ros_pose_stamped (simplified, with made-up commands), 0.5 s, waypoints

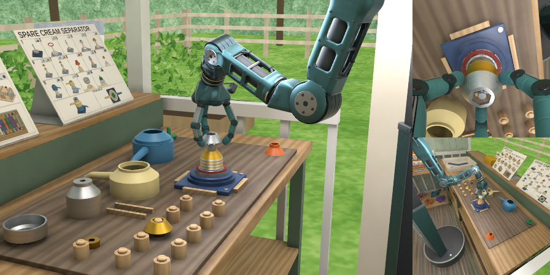R 335 -322 136, -1 0 -100, -20 98 1, 55, tips 0 -35 152, 31 18 153, -32 18 152. Base. Camera 546 991 491, -14 -96 -26, -99 15 0
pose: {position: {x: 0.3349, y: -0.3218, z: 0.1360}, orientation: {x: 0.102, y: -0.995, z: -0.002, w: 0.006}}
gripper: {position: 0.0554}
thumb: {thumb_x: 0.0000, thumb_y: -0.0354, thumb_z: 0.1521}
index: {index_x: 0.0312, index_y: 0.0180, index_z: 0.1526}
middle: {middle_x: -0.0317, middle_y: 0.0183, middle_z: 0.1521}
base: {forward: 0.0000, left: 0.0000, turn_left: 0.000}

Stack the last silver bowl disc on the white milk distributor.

pose: {position: {x: 0.3353, y: -0.3214, z: 0.1001}, orientation: {x: 0.097, y: -0.995, z: 0.001, w: 0.000}}
gripper: {position: 0.0406}
thumb: {thumb_x: 0.0000, thumb_y: -0.0334, thumb_z: 0.1517}
index: {index_x: 0.0285, index_y: 0.0162, index_z: 0.1519}
middle: {middle_x: -0.0298, middle_y: 0.0174, middle_z: 0.1516}
